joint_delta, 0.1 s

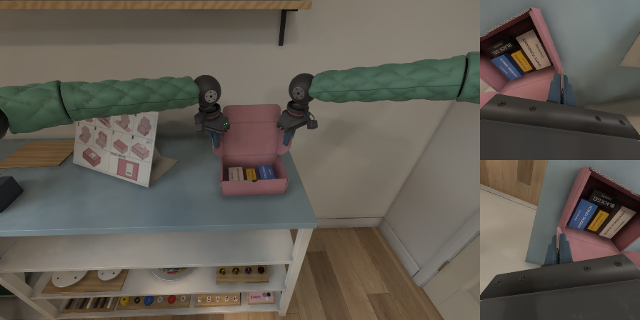R joints 112 43 -116 102 98 -68 20, 827 -202 157, 15 8 -98, -58 82 -3, 2. L joints 98 34 -96 100 89 -80 35, 818 62 157, 15 -6 -99, 52 85 3, 2. Torso joints 606. Base. Head -2 35. Camera 152 -4 561, 81 -3 -58, -3 -100 0

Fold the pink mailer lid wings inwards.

R515491482525470514700498 L506489491518469497699498 T499 B500500500
